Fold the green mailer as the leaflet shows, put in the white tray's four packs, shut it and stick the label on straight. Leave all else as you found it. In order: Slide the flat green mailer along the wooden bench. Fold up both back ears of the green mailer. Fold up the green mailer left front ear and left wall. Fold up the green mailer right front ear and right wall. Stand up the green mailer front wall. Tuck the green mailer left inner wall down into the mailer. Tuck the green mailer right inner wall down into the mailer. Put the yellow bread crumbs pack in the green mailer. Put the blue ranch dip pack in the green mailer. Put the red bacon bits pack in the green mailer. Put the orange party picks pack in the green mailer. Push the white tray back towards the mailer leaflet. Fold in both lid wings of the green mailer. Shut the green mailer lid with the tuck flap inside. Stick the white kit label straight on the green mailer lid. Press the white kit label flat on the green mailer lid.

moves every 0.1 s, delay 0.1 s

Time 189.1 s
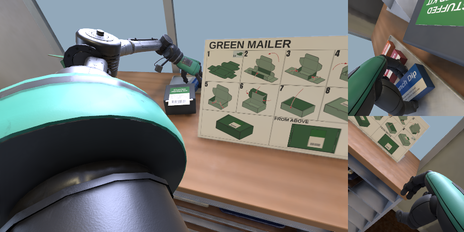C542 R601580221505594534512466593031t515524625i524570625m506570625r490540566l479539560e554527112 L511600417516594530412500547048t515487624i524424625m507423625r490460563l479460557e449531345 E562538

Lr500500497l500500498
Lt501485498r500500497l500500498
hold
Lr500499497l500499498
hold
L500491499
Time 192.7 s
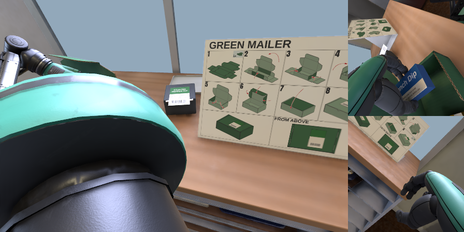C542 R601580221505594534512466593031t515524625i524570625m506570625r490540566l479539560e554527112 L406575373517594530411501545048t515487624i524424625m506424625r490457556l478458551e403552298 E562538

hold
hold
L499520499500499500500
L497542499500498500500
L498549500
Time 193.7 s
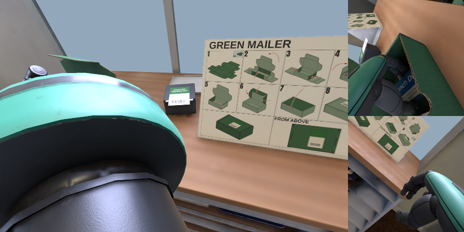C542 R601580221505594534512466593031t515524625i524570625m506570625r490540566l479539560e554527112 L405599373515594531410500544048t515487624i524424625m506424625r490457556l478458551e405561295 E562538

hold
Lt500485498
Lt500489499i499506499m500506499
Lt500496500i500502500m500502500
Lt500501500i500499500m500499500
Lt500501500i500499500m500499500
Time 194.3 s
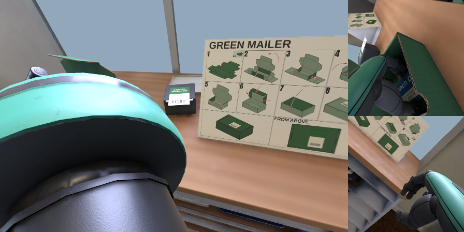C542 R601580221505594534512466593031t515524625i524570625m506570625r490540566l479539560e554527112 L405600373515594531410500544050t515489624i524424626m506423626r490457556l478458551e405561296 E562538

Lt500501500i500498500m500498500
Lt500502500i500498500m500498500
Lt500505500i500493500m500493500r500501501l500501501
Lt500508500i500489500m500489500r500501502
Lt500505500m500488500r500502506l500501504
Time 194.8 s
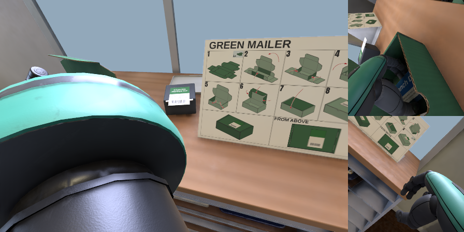C542 R601580221505594534512466593031t515524625i524570625m506570625r490540566l479539560e554527112 L405600373515594531410500544063t515495624i524416626m506417626r490458557l478459551e405561296 E562538

Lt500501500m500490499r500501504l501501504
L500498499l501501506
L500493499m500496499r500502503
L500486500r500502503l500500504e497492500
L501469499498499499500m500499500r500501503l500500502
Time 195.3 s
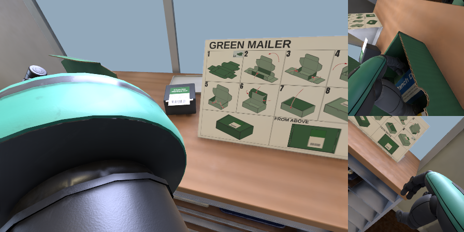C542 R601580221505594534512466593031t515524625i524570625m506570625r490540566l479539560e554527112 L405597373515594531410500544071t515495624i524411626m506407625r491461563l479461558e404560295 E562538

L503455497496496499500
L511457492495492499500m500503500r500499502
L521468487493489498500
L533480481495487497500m500503501
L543490477497487497500e499517466
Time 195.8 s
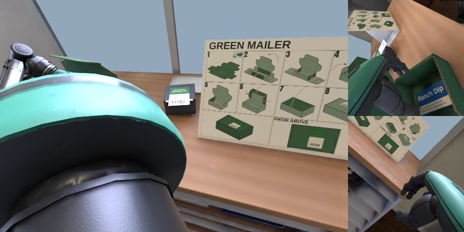C542 R601581221505594534512466593031t515524625i524570625m506570625r490540566l479539560e554527112 L414578367514596524405506529070t515496624i524411626m506410625r491460566l479461559e402558290 E562538

L548494475498487497500m500501500
L549495475498487496500
L549495479498487496500
L548496484499488496500
L548497493499491497500
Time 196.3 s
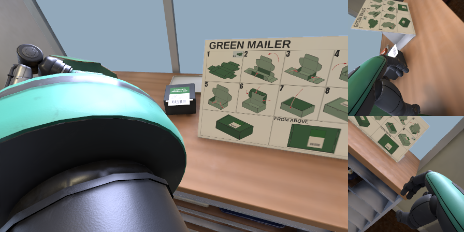C542 R601580221505594534512466593031t515524625i524570625m506570625r490540566l479539560e554527112 L437575356513596524401511507070t515496624i524411626m506411625r491460566l479461559e403566276 E562538

L548498502499494498500e508516508
L547498511500496499500e508514522
L547498519e505505530
L546499525500500499500e502496535
L546499528e503492539
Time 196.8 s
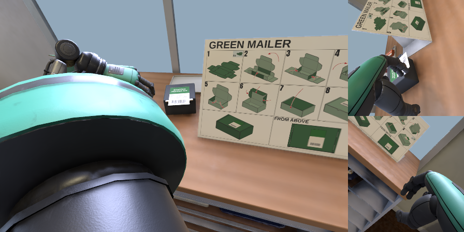C542 R601580221505594534512466593031t515524625i524570625m506570625r490540566l479539560e554527112 L465574361513596524401513499070t515496624i524411626m506411625r491460566l479461559e407571286 E562538

L545500530e505490541
L544500532e508488543
L543500534501502500500e512486545
L542501535502505501500e516484546
L541502537502506502500e519480546
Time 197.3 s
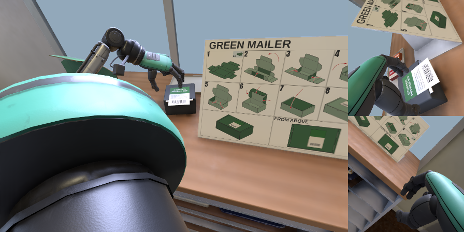C542 R601580221505594534512466593031t515524625i524570625m506570625r490540566l479539560e554527112 L490574378512596524401512503070t515496624i524411626m506411625r491460566l479461559e412563311 E562538

L540502539502507502500e522477544
L539502539503507502500e526474542
L538503539503507502500e529472539
L538505538502507502500e533469537
L539508537502507502500e537465534
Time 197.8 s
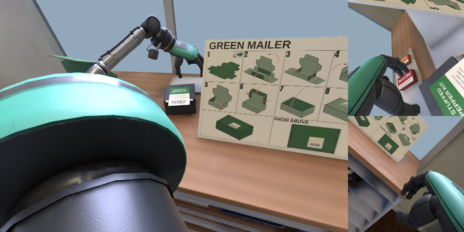C542 R601581221505594534512466593031t515524625i524570625m506570625r490540566l479539560e554527112 L509576397511596525401508514070t515496624i524411626m506411625r491460566l479461559e424552329 E562538

L540515533502506503500
L539520528502504503500
L539526524502503503500
L537528521502503503500
L523519513
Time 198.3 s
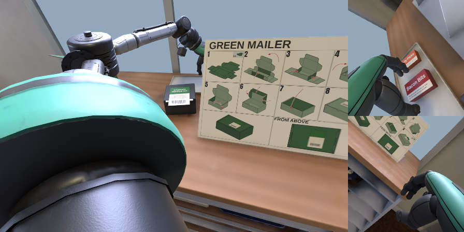C542 R601580221505594534512466593031t515524625i524570625m506570625r490540566l479539560e554527112 L532587413506596526403500524070t515496624i524411626m506411625r491460566l479461559e454529346 E562538

hold
L499500502
hold
hold
hold
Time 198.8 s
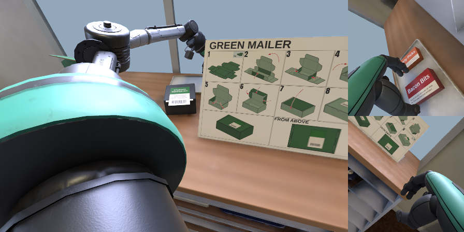C542 R601580221505594534512466593031t515524625i524570625m506570625r490540566l479539560e555527112 L534589414507596527403500524070t515496624i524411626m506411625r491460566l479461559e457528347 E562538

hold
L500500500
hold
L500500500
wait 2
L500505499
L500511498500499500500
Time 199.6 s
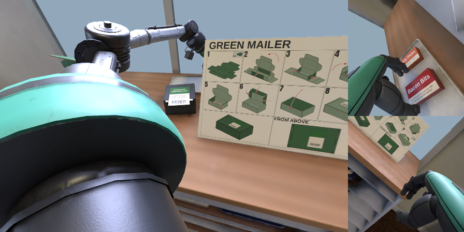C542 R601580221505594534512466593031t515524625i524570625m506570625r490540566l479539560e554527112 L534590414506596527403500524070t515496624i524411626m506411625r491460566l479461559e457528347 E562538

L500515499
L500516499
L500517499
L500516500
L500510500
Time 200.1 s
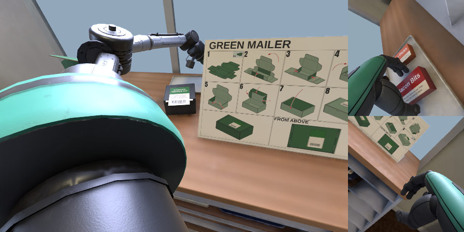C542 R601580221505594534512466593031t515524625i524570625m506570625r490540566l479539560e554527112 L534599414506596527403500523070t515496624i524411626m506411625r491460566l479461559e458530347 E562538

hold
L500500500
hold
Lt500498500i500502500m500503500
Lt500495500i500504500m500505500
Li500504500m500505500
Lt500496500i500505500m500505500
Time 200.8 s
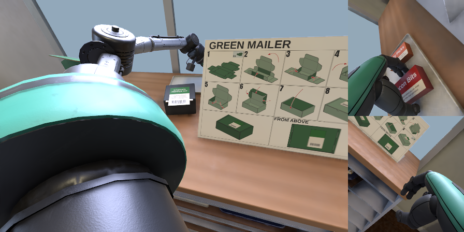C542 R601580221505594534512466593031t515524625i524570625m506570625r490540566l479539560e554527112 L534600414506596527403500523064t515493624i524414626m506414625r491460566l479461559e458530347 E562538

Lt500496500i500505500m500505500
Lt500496500i500505500m500505500
Lt500496500i500505500m500505500
Lt500496500i500505500m500505500
Lt500496500i500505500m500505500
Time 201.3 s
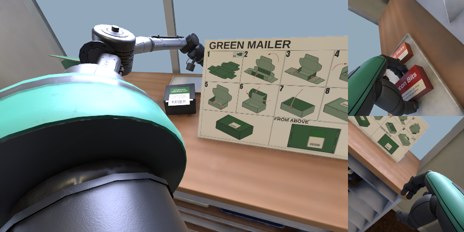C542 R601580221505594534512466593031t515524625i524570625m506570625r490540566l479539560e554527112 L534600414506596527403500523051t515487624i524421626m506422625r491460566l479461559e458530347 E562538

Lt500501500i500505500m500499500
Lt500499500i500501500m500501500
Lt500493499i500502499m500503499r500500499l500500499
Lt500486498i499504499m500506498r500500497l500500497
Lt501484498i499507499m500507498l501500497
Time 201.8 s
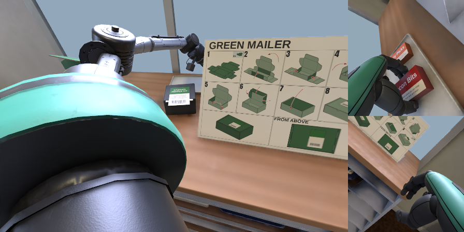C542 R601580221505594534512466593031t515524625i524570625m506570625r490540566l479539560e554527112 L534600414506596527403500523048t515486624i524423625m506423625r491460565l478461559e458530347 E562538

Lr500500497
Li499508499m500508498r499500497l501499498
Ll500500498
Lm500508499r500500497l500500498
Ll500500498
Lt500485498r500499497l500499498
hold
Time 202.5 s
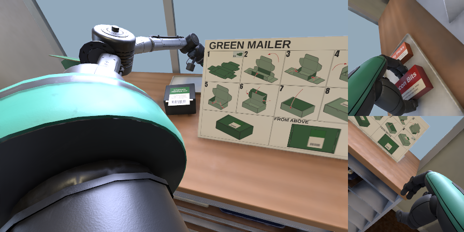C542 R601580221505594534512466593031t515524625i524570625m506570625r490540566l479539560e554527112 L534600414506596527403500523046t515485624i523424625m506424625r490460559l479460553e458530347 E562538

L499497500
L498484499i500507499r500499499l500499498
L495470498
L487462496500499499500
L478461495500498498500r499499499
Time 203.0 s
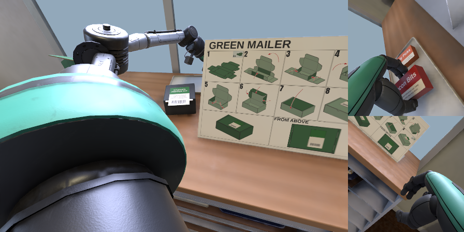C542 R601580221504594534512466593031t515524625i524570625m506570625r490540566l479539560e554527112 L533591413506596527403500523046t515485624i524424625m506424625r490458557l478459551e455529346 E562538

L471463491499498497500
L467467487499498497500
L465476480499498497500
L464485473499498498500
L462492468500498499500e469541473
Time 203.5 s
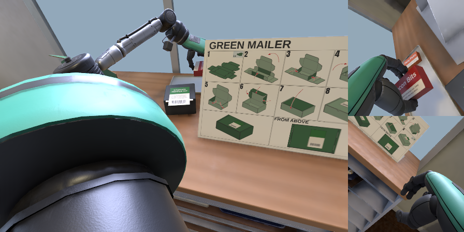C542 R601580221504594534512466593031t515524625i524570625m506570625r490540566l479539560e554527112 L515574404512596526402507519046t515485624i524424625m506424625r489458556l478458551e433547337 E562538

L461496464500498500500e471535470
L461499463499498500500e474533467
L461499463499498499500e477530465
L461500463499498499500t502485498r500499499e479527463
L461499463499498499500e482523462
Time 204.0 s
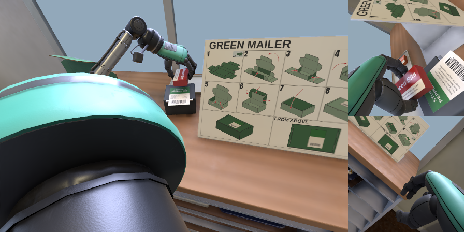C542 R601580221504594534512466593031t515524625i524570625m506570625r490540566l479539560e554527112 L494573385513595527402510515046t515485624i524424625m506424625r489457556l478458551e419565318 E562538

L460499464e484519462
L459499466499499500500
L458500467
L457500468499500502500
L456500469
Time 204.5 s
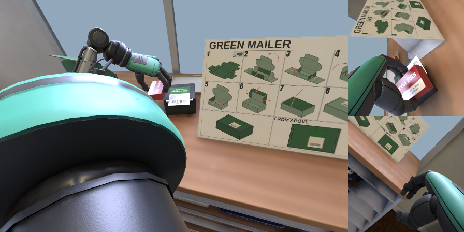C542 R601580221504594534512466593031t515524625i524570625m506570625r490540566l479539560e554527112 L474573368514595527401511512046t516485624i524424625m506424625r490457556l478458551e414574302 E562538

L456500471
L456500474499501501500e488495465
L455500478e485486466
L454499486499503501500e489488478
L454500495500505502500e493490492
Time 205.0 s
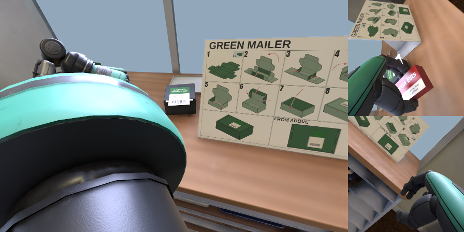C542 R601580221505594534512466593031t515524625i524570625m506570625r490540566l479539560e554527112 L447573355513596527401509514046t516485624i524424625m506424625r490457556l478458551e408574281 E562538

L455501505500508502500e489481500
L455501513500510502500e486473508
L454501519500511502500e488472518
L453501524500511502500t500485498m500508498
L454501526501511502500
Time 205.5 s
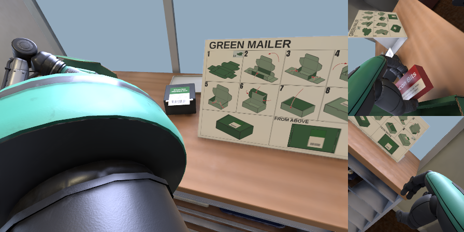C542 R601580221505594534512466593031t515524625i524570625m506570625r490540566l479539560e554527112 L422574362514596524405507531046t516485624i524424625m506424625r490457556l478458551e403562287 E562538

L456502526501511502500
L463509522501509503500
L472519516501507503500
L484534509501504503500
L495543504502501504500
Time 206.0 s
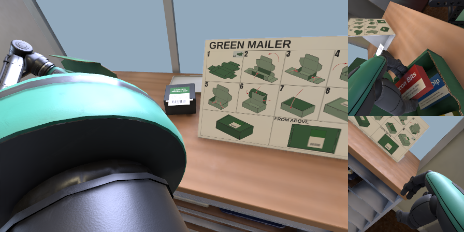C542 R601580221505594534512466593031t515524625i524570625m506570625r490540566l479539560e554527112 L405581371515596523410503544046t516485624i524424625m507424625r490457556l478458551e403552298 E562538

L500535501
L501520500
L500508500
hold
hold
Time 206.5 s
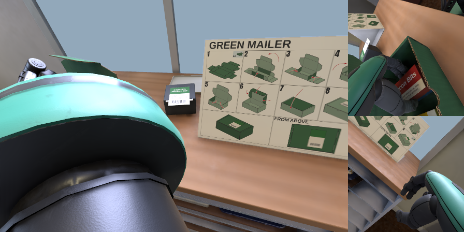C542 R601580221505594534512466593031t515524625i524570625m506570625r490540566l479539560e554527112 L404594372512596525410500544046t516485624i524424625m507424625r490457556l478458551e404557297 E562538

hold
hold
hold
L500499499
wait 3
Lt500493499i500503500m500504499
L500499500t501500500i500501500m500501500
Lt500501500i500499500m500499500
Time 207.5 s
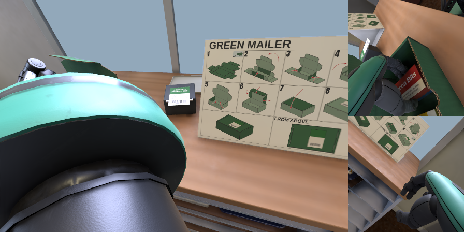C542 R601580221505594534512466593031t515524625i524570625m506570625r490540566l479539560e554527112 L404594372512596525410500544047t516486624i524424625m507424625r490457556l478458551e404557297 E562538

Lt500501500i500498500m500498500
Lt500501500i500497500m500497500
Lt500502500i500497500m500497500
Lt499506500i500493500m500492500r500502504l500501503
Lt499504500r500501504
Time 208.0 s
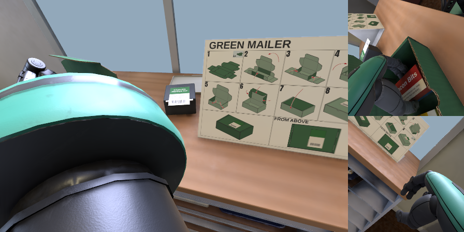C542 R601580221505594534512466593031t515524625i524570625m506570625r490540566l479539560e554527112 L404594372512596525410500544054t516489624i524420625m507420626r490457556l478458551e404557297 E562538

Lr500502507l501502506
Li499498500l501501504
L500497500r500500503l500500503
L500491500r500500502l500500502
L500480499498498499500r500500502
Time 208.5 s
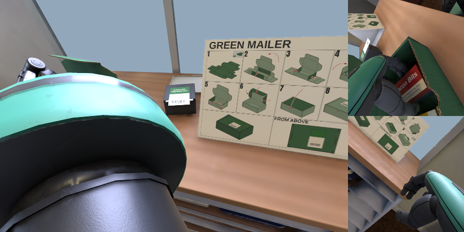C542 R601580221505594534512466593031t515524625i524570625m506570625r490540566l479539560e554527112 L404593372512596525410500544063t515492624i523414625m507414626r490459563l478460557e404557297 E562538

L500467497496495496500
L508464493495491494500r500500502l501500501e496492497
L521473487495489494500l501500501
L534483482495488494500
L543490478496488493500
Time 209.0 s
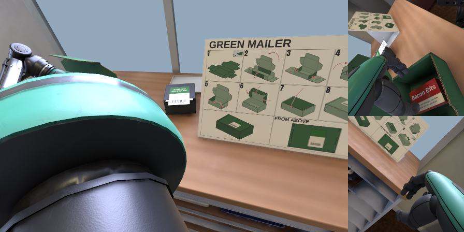C542 R600580221505594534512466593031t515524625i524570625m506570625r490540566l479539560e554527112 L410578368517597520405510531063t515492624i523414625m507414626r490459566l479461559e402557292 E562538

L547493477497488493500
L548494476496488493500e504520469
L548494479496488493500
L549495483497489493500
L549496490497491493500
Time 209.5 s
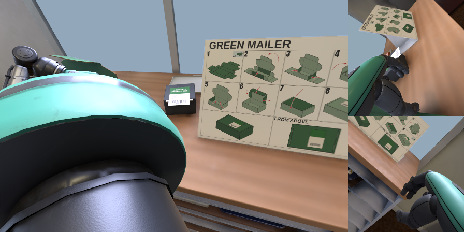C542 R601580221505594534512466593031t515524625i524570625m506570625r490540566l479539560e554527112 L433574357523596518403521510063t515492624i523414625m507414626r490459566l479461559e404566279 E562538

L549496498497493493500
L549496507497495493500e504507507
L549496515498497494500e503504518
L549497520498499494500e503503525
L548498523499499493500e505502529
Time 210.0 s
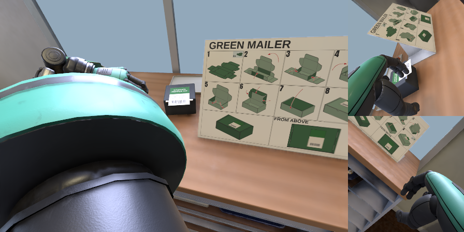C542 R601580221505594534512466593031t515524625i524570625m506570625r490540566l479539560e554527112 L463572358532593516406533496063t515492624i523414625m507414626r490459566l479461559e407571283 E562538

L547497526499498493500
L546497528499498494500
L544497530499498495500
L542498533501499496500e510493538
L541498537502499497500e512490539
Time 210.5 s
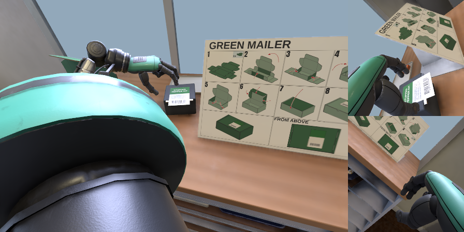C542 R601580221505594534512466593031t515524625i524570625m506570625r490540566l479539560e554527112 L485570371540591513409541493063t515492624i523414625m507414626r490459566l479461559e410571298 E562538

L539498539502499497500e515488540
L538499539502499497500
L538501539503499498500
L540502537504500499500
L542504534504502500500e524478536
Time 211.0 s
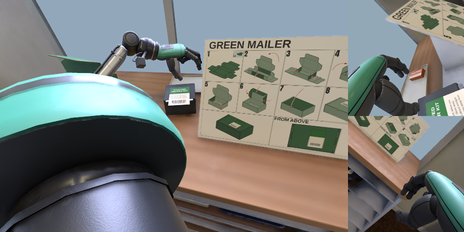C542 R601580221505594534512466593031t515524625i524570625m506570625r490540566l479539560e554527112 L509570393544588516411546493063t515492624i523414625m507414626r490459566l479461559e422562323 E562538

L544507532504504501500e526472535
L546510529505506502500e531468535
L542511524505506503500e531466530
L535511517505505502500e526462523
L530511512505504502500e525457518
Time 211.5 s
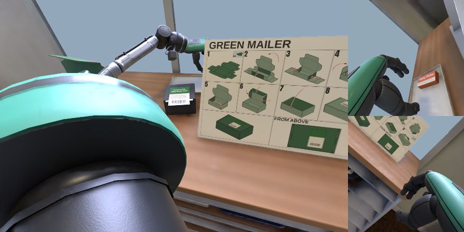C542 R601580221505594534512466593031t515524625i524570625m506570625r490540566l479539560e554527112 L532575407543589518410542505063t515492624i523414625m507414626r490459566l479461559e437544340 E562538

L527512509504504503500e531452516
L525513507503506506500e538457515
L525515504503507508500e540476512
Re500501499 L528518500503508509500e542494509
L533522497503511511500e549501507
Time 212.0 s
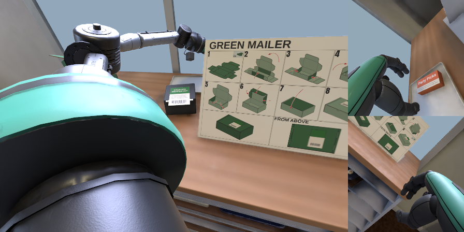C542 R600580221504594534512466593031t515524625i524570625m506570625r490540566l479539560e554527112 L546582411535592519407532517063t515492624i523414625m507414626r490459566l479461559e457527347 E562538

L533524493502511511500e550506505
L520516495501506506500e529506502
hold
L497500500
L498500500500500500500
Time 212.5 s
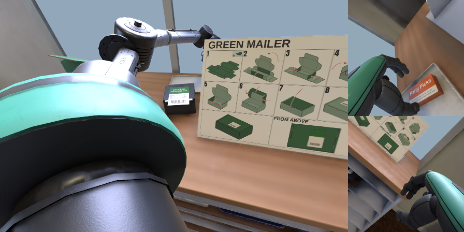C542 R600580221504594534512466593031t515524625i524570625m506570625r490540566l479539560e554527112 L556589409527595517407521529063t515492624i523414625m507414626r490459566l479461559e471529348 E562538

L500500500
hold
L500501500501500501500
L498506499504501505500
L497511498506502507500
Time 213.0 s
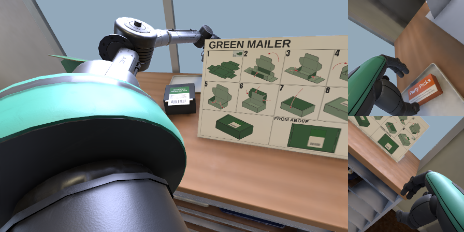C542 R600580221504594534512466593031t515524625i524570625m506570625r490540566l479539560e554527112 L556590409525595518406519530063t515492624i523414625m507414626r490459566l479461559e471528348 E562538

L498513498506502506500
L499515499504502505500
L499517500502501503500
L500516500501500501500
L500509500
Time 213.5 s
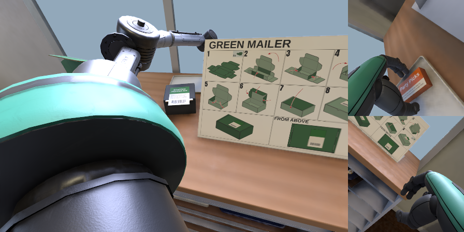C542 R600580221505594534512466593031t515524625i524570625m506570625r490540566l479539560e554527112 L555598408517595525406508533063t515492624i523414625m507414626r490459566l479461559e473529348 E562538

hold
hold
hold
Lt500496500i500503500m500504500
Lt500495500i500504500m500505500
Li500505500m500505500
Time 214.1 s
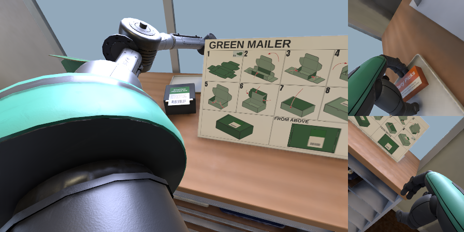C542 R601580221505594534512466593031t515524625i524570625m506570625r490540566l479539560e554527112 L555600408517595525406508533060t514491624i523416625m507416626r490459566l479461559e473530348 E562538

Lt501495500i500505500m500505500
Li500505500m500506500
Lt501496500i500505500m500506500
Lt501496500i500505500m500506500
Lt500496500i500505500m500506500
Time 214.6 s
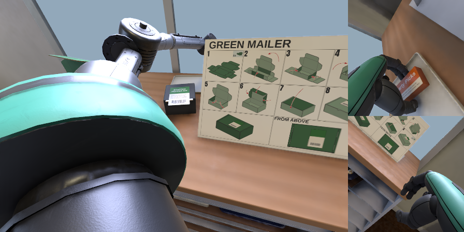C542 R601580221505594534512466593031t515524625i524570625m506570625r490540566l479539560e554527112 L555600408517595525406508533048t515486624i523423626m507424626r490459566l479461559e473530348 E562538

Lt500496500i500505500m500506500
Lt501500500i500505500m500503500
Lt501499500i500501500m500502499
Lt501493499i500502499m500504498r500500499
Lt501487498i500504499m499506498r500500497l500500497
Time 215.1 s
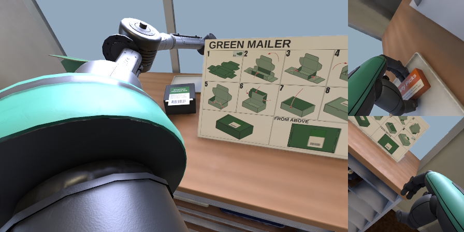C542 R601580221505594534512466593031t515524625i524570625m506570625r490540566l479539560e554527112 L555600408517595525406508533041t515485624i523428625m507429625r490459566l479461559e473530348 E562538

Lt501483498i500506499m499507498
Lt501485498r500500497l501500497
Lt501485498i499507499m500508498r500500497l501499498
Ll501499498
Lr500500497l500500498
Ll500500498
Lr500499497l500500498
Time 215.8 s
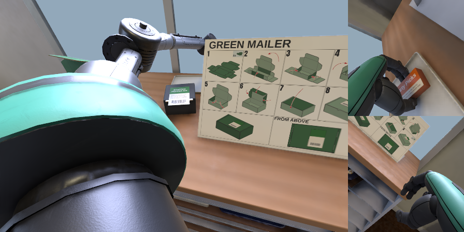C542 R601580221505594534512466593031t515524625i524570625m506570625r490540566l479539560e554527112 L555600408517595525406508533038t514482624i523429626m506430626r490460560l479460554e473530348 E562538

hold
L499496500r500499498l500499498
L495482501499500499500
L487470502499499498500r500499498
L476466502500495498500
L467468502500491499500
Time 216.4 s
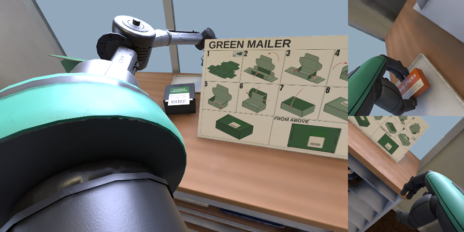C542 R600580221504594534512466593031t515524625i524570625m506570625r490540566l479539560e554527112 L551591409518595525406510532038t515483624i523429626m506430625r490458557l478459551e464526347 E562538

L460470502500489500500
L456473500500488501500
L456478495499488501500
L458482489500489500500
L458487482500489501500e467556477
